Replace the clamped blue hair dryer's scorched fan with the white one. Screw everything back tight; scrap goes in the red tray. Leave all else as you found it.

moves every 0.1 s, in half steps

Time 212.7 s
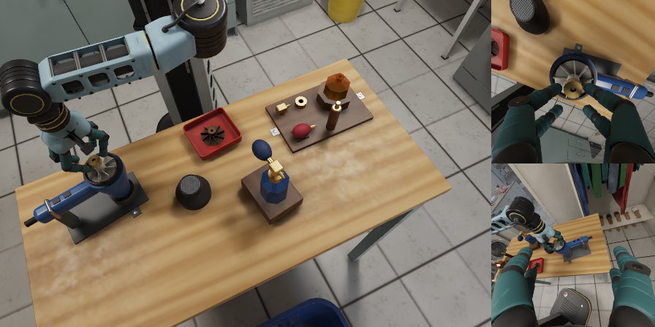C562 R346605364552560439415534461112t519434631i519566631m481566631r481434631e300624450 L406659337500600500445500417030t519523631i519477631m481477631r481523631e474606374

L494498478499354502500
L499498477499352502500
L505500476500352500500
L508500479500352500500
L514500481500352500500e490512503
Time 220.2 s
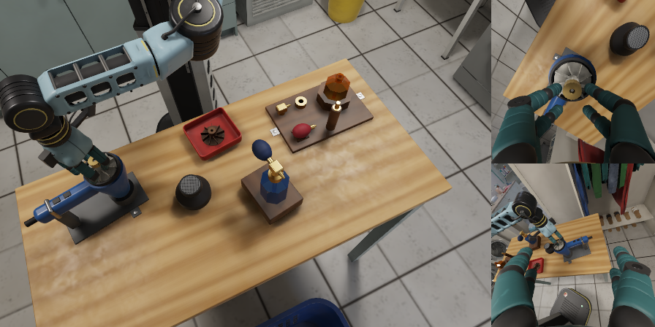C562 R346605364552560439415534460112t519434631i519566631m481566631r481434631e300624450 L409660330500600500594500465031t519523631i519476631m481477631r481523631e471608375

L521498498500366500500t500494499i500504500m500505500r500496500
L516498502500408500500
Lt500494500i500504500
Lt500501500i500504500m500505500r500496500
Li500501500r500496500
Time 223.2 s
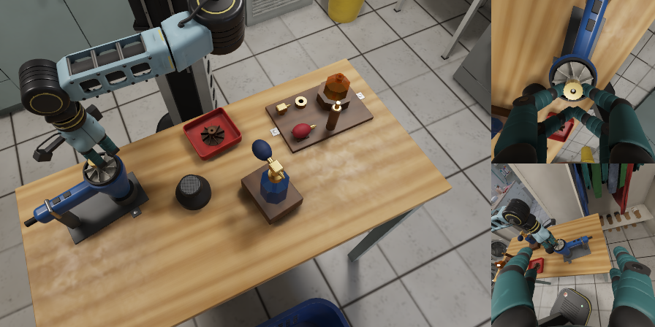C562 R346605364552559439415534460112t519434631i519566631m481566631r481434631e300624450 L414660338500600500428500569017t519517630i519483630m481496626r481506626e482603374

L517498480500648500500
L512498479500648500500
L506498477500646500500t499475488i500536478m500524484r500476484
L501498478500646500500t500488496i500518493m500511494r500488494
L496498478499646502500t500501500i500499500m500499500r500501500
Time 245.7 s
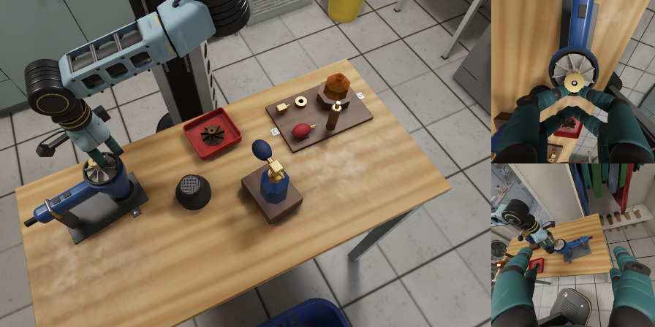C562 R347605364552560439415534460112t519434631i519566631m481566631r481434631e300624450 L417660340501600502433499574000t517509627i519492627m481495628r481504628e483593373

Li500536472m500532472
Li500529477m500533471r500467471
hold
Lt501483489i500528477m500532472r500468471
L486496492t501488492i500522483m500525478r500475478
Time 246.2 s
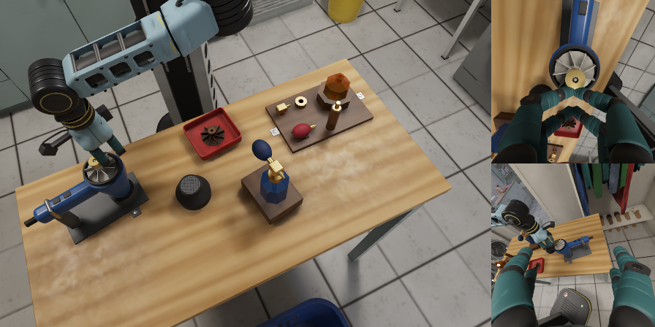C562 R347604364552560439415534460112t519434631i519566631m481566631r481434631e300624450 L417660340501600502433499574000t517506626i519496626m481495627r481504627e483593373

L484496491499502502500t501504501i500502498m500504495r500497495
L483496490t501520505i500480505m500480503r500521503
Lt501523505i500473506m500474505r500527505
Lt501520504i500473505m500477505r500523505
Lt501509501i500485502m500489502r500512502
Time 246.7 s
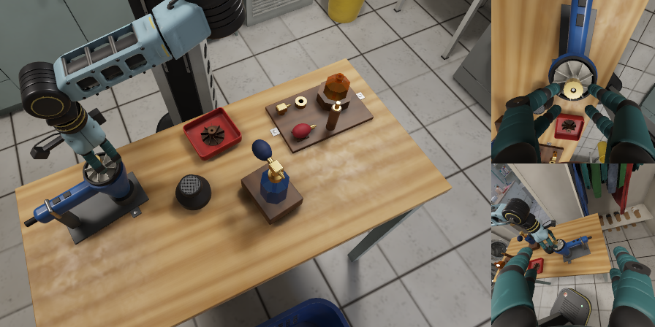C562 R345605363552560439415534461112t519434631i519566631m481566631r481434631e300624451 L414660338501600502434499575043t518530631i519471631m481472631r481528631e481593373

Lt500501500i500497500r500503500
Lt500503500i500497500m500494500r500506500
L506482505t500511500i500490500m500487500r500513500
L503462502t500510500r500511500
L518446499500484500500m500493500
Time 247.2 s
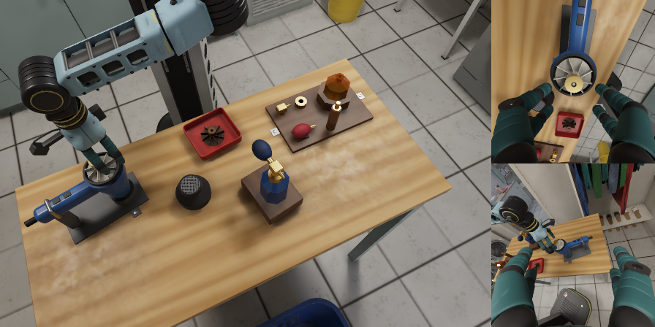C562 R346605364552560439415534460112t519434631i519566631m481566631r481434631e300624450 L415657338500600501433499575063t518540631i519461632m481460631r481540631e482592373

L545440496500464500500i500497500
L586458493498436499500r500501500
L617486491498416499500i500500499
L639518489500402500500
L644542486500392500500t500499500i500501500m500501500r500499500
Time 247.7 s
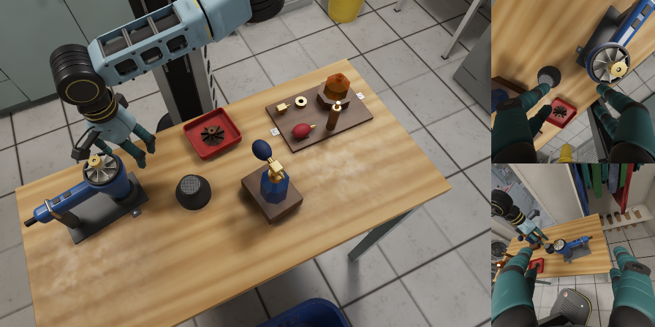C562 R346605364552559439415534460112t519434631i519566631m481566631r481434631e300624450 L434652336499600500405499532065t518541631i519459631m481459631r481541631e497588376

L633566488500390500500
L613586491501392498500
L588600495501402498500
L561604497501414498500
L536598499498430499500e505536504
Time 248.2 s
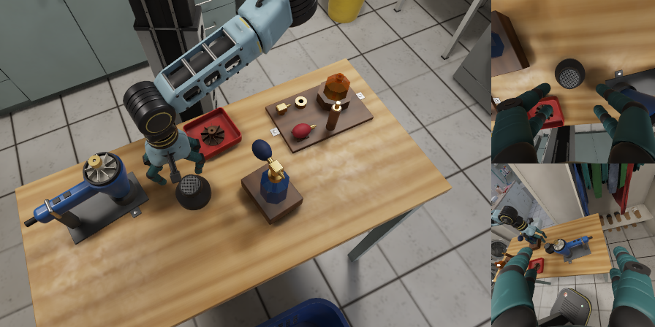C562 R346605364552560439415534460112t519434631i519566631m481566631r481434631e300624450 L454671334499600501408500462064t518540631i519460631m481460631r481540631e512595381

L517588500498444499500e492532497
L506562502498464499500
L502534504498480499500
hold
hold
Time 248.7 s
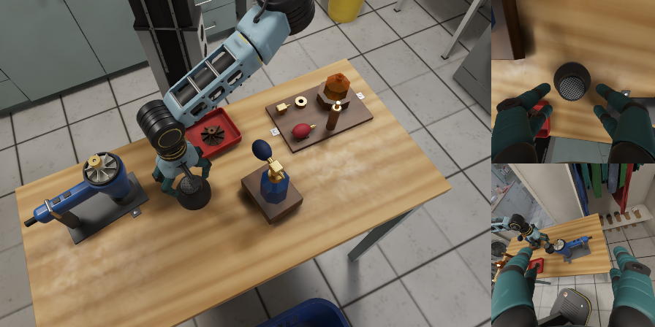C562 R346605364552560439415534461112t519434631i519566631m481566631r481434631e300624450 L455681334500600500418500443064t518540631i519460631m481460631r481540631e511600381

hold
hold
L502500501
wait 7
L500518503
L502538504
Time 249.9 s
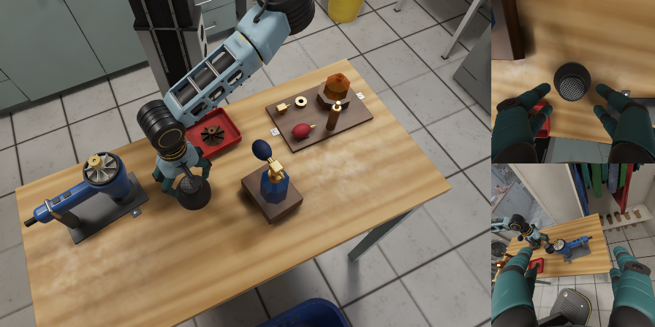C562 R346605364552560439415534460112t519434631i519566631m481566631r481434631e300624450 L455682334500600500418500443064t518540631i519460631m481460631r481540631e511600381

L502552504
L502554504
L502548501
L500540503
L503524502499500502500
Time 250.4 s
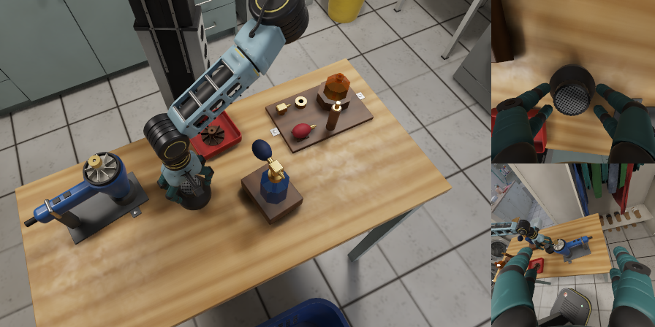C562 R346605364552560439415534461112t519434631i519566631m481566631r481434631e300624450 L455692334500600500418500443064t518540631i519460631m481460631r481540631e508605380

hold
hold
Lt500494500i500505500m500506500r500494500
Lt500488500i500511500m500512500r500488500
Lt500488500i500512500m500512500r500488500
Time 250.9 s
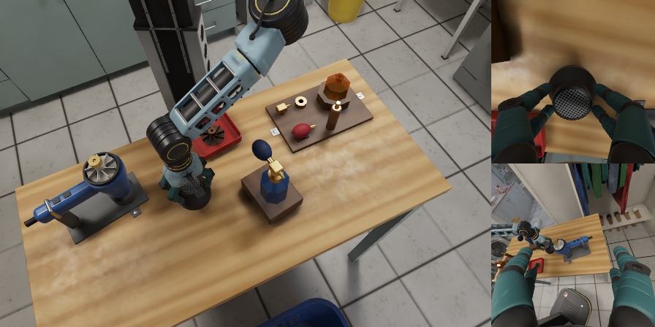C562 R346605364552560439415534460112t519434631i519566631m481566631r481434631e300625450 L456694334500600500418500443054t518534631i519464632m481465631r481535631e508606380

Lt500488500i500512500m500512500r500488500
Lt500495500i500506500m500505500r500495500
Lt500496499i500508498m500508498r500493498
Lt500486495i500524492m500524492r500477492
Lt500476491i500537484m500537484r500464485
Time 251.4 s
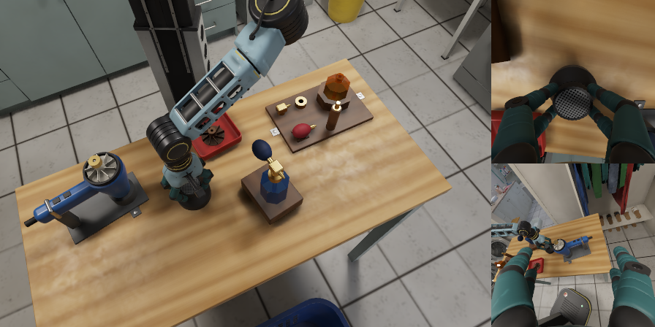C562 R346605364552560439415534460112t519434631i519566631m481566631r481434631e300624450 L456694334500600500418500443039t519527631i519472631m481472631r481528631e508606380

Lt500473489i500540481m500540481r500461481
Li500539481r500462482
L500498503t499475490
hold
hold
L502478501500498500500
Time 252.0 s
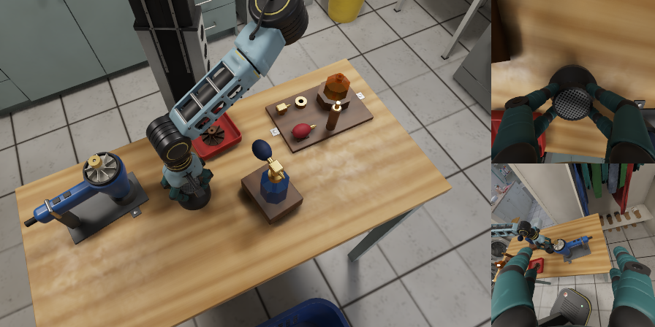C562 R346605364552560439415534460112t519434631i519566631m481566631r481434631e300624450 L456693334500600500418500443036t519525630i519473631m481472631r481526631e508606380

L502454501500494500500
L502424501500484500500
L500404503500472500500
L500384503500458500500
L502368501500446500500
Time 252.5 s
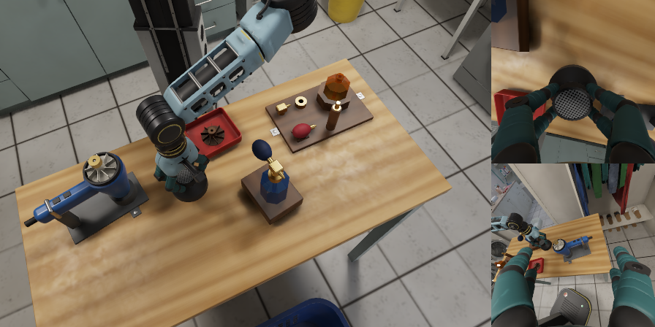C562 R346605364552560439415534460112t519434631i519566631m481566631r481434631e300625450 L455676334500600499429499430036t519525630i519473631m481472631r481526631e512599381

L496358502502438501500e509440504
L486356502503432500500e497438500
L459364502503430500500e473440490
L429380503501428498500e447444481
L397406502501428498500
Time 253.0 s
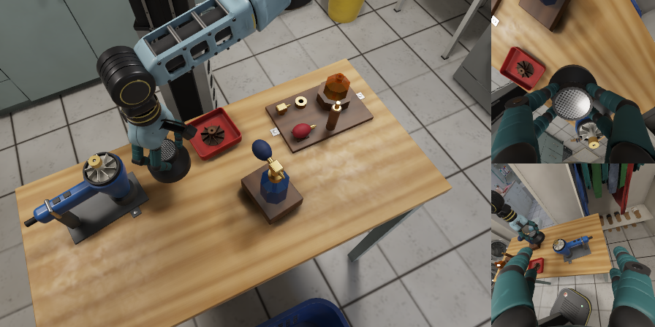C562 R346605364552560439415534461112t519434631i519566631m481566631r481434631e300624450 L448649334500600500471500404036t519525630i519473631m481472631r481526631e511587381

L376434504500430500500
L363458505502432501500
L359474504500436500500
L366488504500442500500
L380500505499450502500
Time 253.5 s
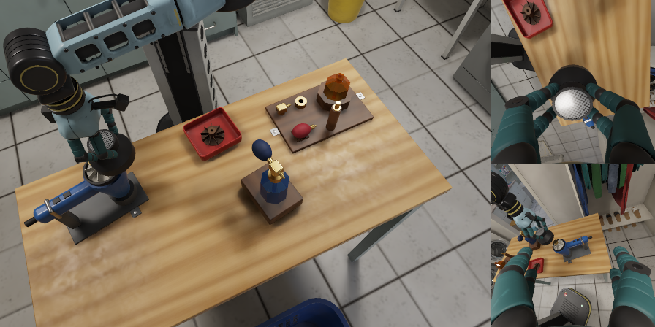C562 R346605364552560439415534461112t519434631i519566631m481566631r481434631e300624450 L420641334501600501517501401036t519525630i519473631m481472631r481526631e487582375

L413524504499464502500
L446544503498478503500
L478556504
L494554501499496502500
L503538502
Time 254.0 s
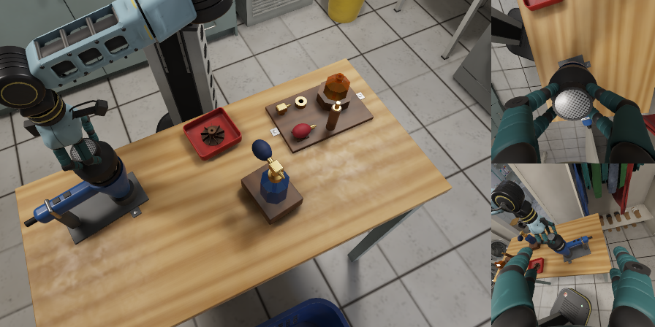C562 R346605364552560439415534461112t519434631i519566631m481566631r481434631e300624450 L411650334500600501530501405036t519525630i519473631m481472631r481526631e476587374

hold
hold
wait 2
Lt499476491i501539481m501540481r501463482
Li501539481m501540481r501463482
Li501539481m501540481r501463482
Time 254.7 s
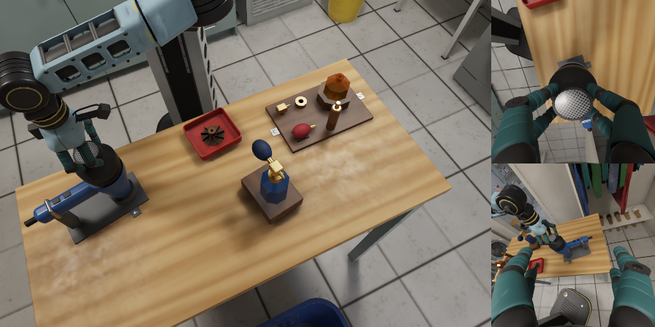C562 R346605364552560439415534460112t519434631i519566631m481566631r481434631e300625450 L411652334500600500530500405036t519525630i519473631m481472631r481526631e476588374

L502504501i501539481m501540481r501463482
L503508502i501539481m501540481r501463482
L503512502500494500500i501539481m501539481r501463482
L503510502499480502500i501539481m501539481r501463482
L503508502497458500500i502539481m502540480r502463482
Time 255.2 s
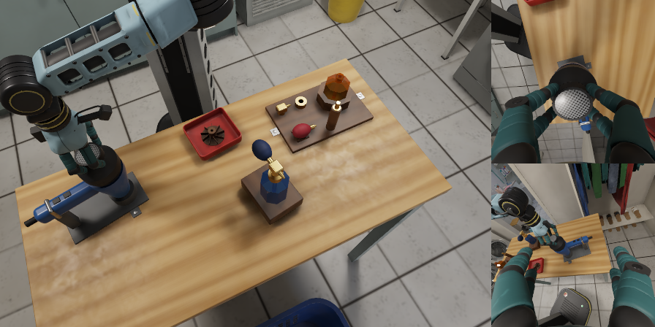C562 R346605364552560439415534460112t519434631i519566631m481566631r481434631e300625450 L411654334500600500536500407036t519525630i519473631m481472631r481526631e476589374

L502506504498430499500i502539481m502540481r502463482
L502504504500406500500i502539481m502539481r502463482
L502504504500390500500i502539481m502539481r502463482
L503504502500384500500i502539481m502539481r502463482
L502502504500380500500i502539481m502539481r502463482
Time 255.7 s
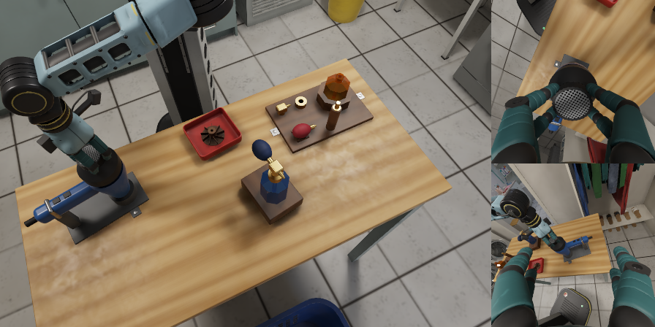C562 R346605364552560439415534461112t519434631i519566631m481566631r481434631e300625450 L411655334500600500588500452036t519525630i519473631m481472631r481526631e476588374

L502502504500388500500i502539481m502539481r502463482
L502502504500406500500i502539481m502539481r502463482
L502502504499432502500i502539481m502539481r502463482
L503502502499462502500i502539481m502539481r502463482
L503502502i502539481m502539481r502463482
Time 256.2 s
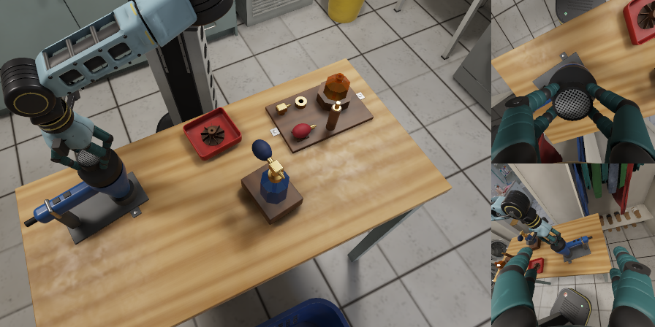C562 R346605364552560439415534460112t519434631i519566631m481566631r481434631e300625450 L411656335500600500600500504036t519525630i519473631m481472631r481526631e476587374

Li502538481m502539481r502463482
L503500502501498498500i502538481m502539481r502463482
Li502538481m502539481r502463482
Li502538481m502539481r502462482
L503500502500498500500i502538482m502539481r502462482
Li502538482m502539481r502462482
Li502538481m502539481r502462482
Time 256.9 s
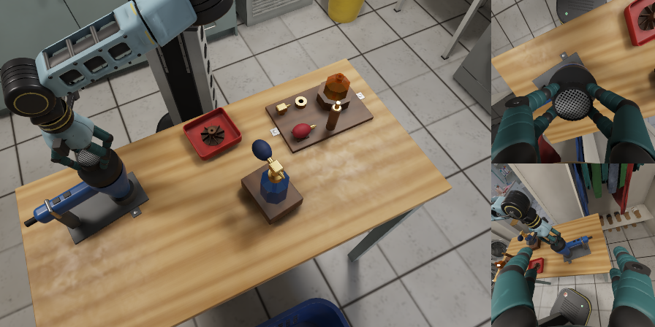C562 R346605364552560439415534460112t519434631i519566631m481566631r481434631e300624450 L411656335500600500600500505035t519525630i519473631m481472631r481526631e476587374

L503500502500504500500t499477492i502537483m502538482r502464483
L503500502500540500500t498478492i502535484m502537483r502465484
L503500502500588500500t498479493i503534485m502535484r503467485
L503500502501624498500t499480493i503533485m503535485r503467486
L503500502501642498500i503533486m503534485r503468486
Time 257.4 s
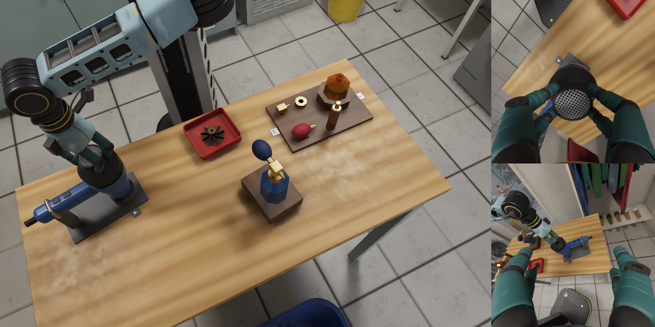C562 R346605364552560439415534460112t519434631i519566631m481566631r481434631e300624450 L411656335500600500591500458036t519526630i519473631m481472631r481526631e476588374

L503500502500646500500i503533486m503534485r503468486
L503500502500648500500i503533486m503534485r503468486
L503500502500650500500i503533486m503534485r503468486
L503500502500650500500i503533486m503534485r503468486e497504500
L503500502500650500500i503533486m503534485r503468486
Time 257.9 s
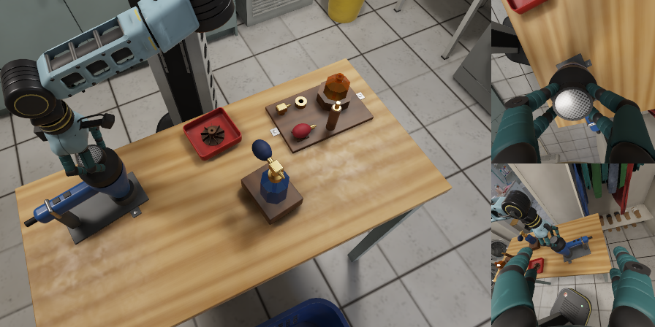C562 R346605364552560439415534460112t519434631i519566631m481566631r481434631e300624450 L410656335500600500506500400036t519526630i519473631m481473631r481527631e476590374

L503500502500648500500i503533486m503534485r503468486
L503500502500648500500i503533486m503534485r503468486
L503500502500648500500i503533486m503534485r503467486
L503500502499650502500i503533486m503534485r503467486
L503500502499650502500i503533486m503534485r503467486
